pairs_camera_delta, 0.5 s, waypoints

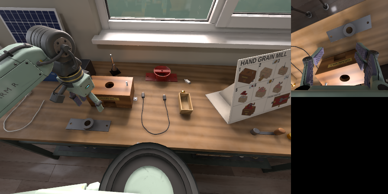R -217 29 470, -1 61 79, -91 -33 24, 83. Base. Camera 1340, 0 -61 -79

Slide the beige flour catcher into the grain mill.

position x=+112 y=-28 z=+23 rotation rx=-0.2 ry=+26.3 rz=+33.0 | base forward=+0 left=+0 turn_left=+0.0
